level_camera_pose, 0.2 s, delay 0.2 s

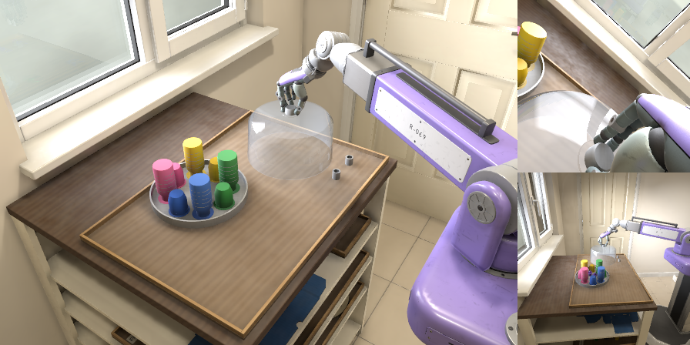R 71 680 1180, 0 100 0, -81 0 58, 25, tips 15 27 122, 22 66 123, 4 68 123, -13 62 120, -27 63 108. Base. Camera 856, -2 61 79, 100 3 0
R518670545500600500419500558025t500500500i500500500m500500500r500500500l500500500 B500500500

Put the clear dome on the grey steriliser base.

R514649543500600500418500557010t503524491i498483496m500495498
